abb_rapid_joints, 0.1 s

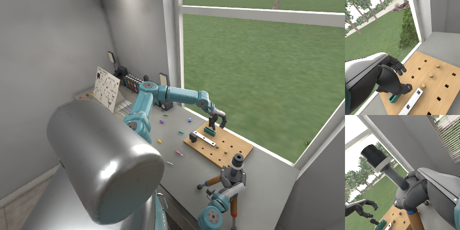R joints 49 4 -83 97 150 41 -18, 421 228 233, 9 99 -9, 100 -9 -3, 34, tips 16 22 123, 24 73 124, 7 68 124. L joints 106 94 -113 99 78 -46 40, 438 534 177, 1 -24 -97, -90 -43 10, 38, tips 15 -20 124, 24 -73 125, 6 -73 125. Torso joints 344. Base. Camera 215 -142 863, -4 76 -65, 100 0 -6
T_ROB_R: MoveAbsJ [49.4,4.2,-83.5,97.3,149.8,41.3,-18.0], vmax, fine, tool0;
T_ROB_R: g_MoveTo 33.6;
T_ROB_R: Set_thumb [16.0,21.9,122.9];
T_ROB_R: Set_index [23.7,73.4,123.8];
T_ROB_R: Set_middle [6.9,67.5,124.1];
T_ROB_L: MoveAbsJ [106.3,94.0,-112.8,98.6,78.0,-45.6,39.8], vmax, fine, tool0;
T_ROB_L: g_MoveTo 38.0;
T_ROB_L: Set_thumb [15.2,-20.3,124.1];
T_ROB_L: Set_index [23.7,-73.3,125.3];
T_ROB_L: Set_middle [6.2,-73.4,124.9];
Set_torso [343.5];
Set_base [0.0,0.0,0.0];

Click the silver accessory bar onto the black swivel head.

T_ROB_R: MoveAbsJ [49.4,4.3,-83.5,97.1,149.3,40.8,-17.9], vmax, fine, tool0;
T_ROB_R: g_MoveTo 19.0;
T_ROB_R: Set_thumb [14.0,36.5,120.1];
T_ROB_R: Set_index [22.9,63.7,122.5];
T_ROB_R: Set_middle [6.6,62.8,122.4];
T_ROB_L: MoveAbsJ [101.3,94.6,-115.7,102.0,59.7,-45.9,60.0], vmax, fine, tool0;
T_ROB_L: g_MoveTo 38.1;
T_ROB_L: Set_thumb [15.6,-20.2,124.3];
T_ROB_L: Set_index [23.8,-72.9,125.5];
T_ROB_L: Set_middle [6.2,-73.6,125.0];
Set_base [-0.2,0.2,0.0];
